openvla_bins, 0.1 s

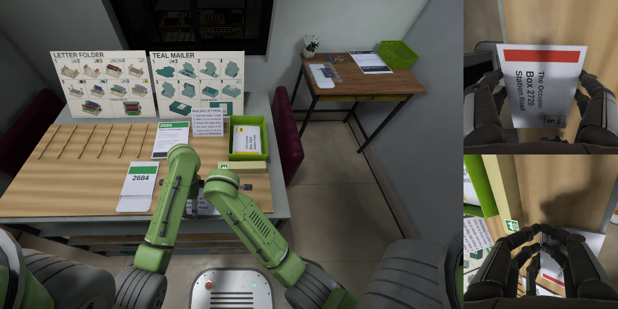R -34 111 720, -4 13 99, -1 99 -13, 0, tips 19 -6 146, 18 6 146, -18 6 146, -18 -7 146. L -145 161 733, -7 58 82, 0 -82 58, 115, tips 18 66 147, 18 -65 147, -18 -65 147, -18 66 147. Base. Head 0 55. Camera 726, 0 -57 -82

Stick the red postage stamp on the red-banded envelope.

128 130 130 125 128 128 0 128 128 128 128 128 128 128 128 128 128 128 128 128 128 128 128 128 128 202 128 128 128 128 128 128 128 128 128 128 128 128 128 128 128 128 128
